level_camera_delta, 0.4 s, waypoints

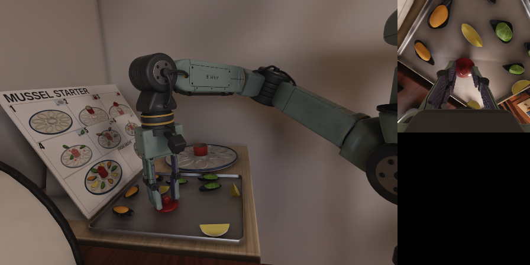R -83 233 418, 0 100 0, 82 0 57, 34. Base. Camera 270, -1 24 97, 100 5 0

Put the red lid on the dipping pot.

R500500500500500500478 B500500500
